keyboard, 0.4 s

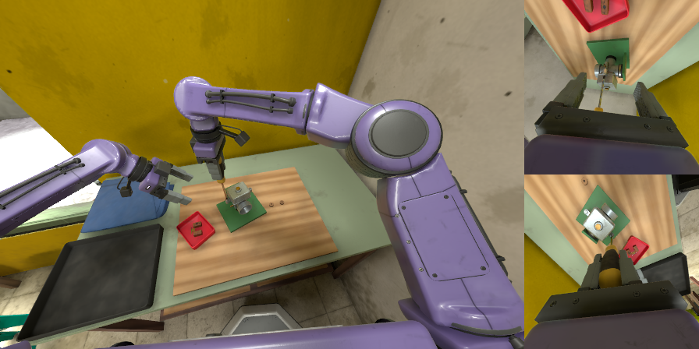R -127 369 352, 1 100 1, -8 1 -100, 30. L -240 443 343, 63 77 13, -21 0 98, 85. Base. Camera 641, 0 74 67, 100 0 0

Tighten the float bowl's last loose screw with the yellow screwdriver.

R> f1 w1 e9 x30
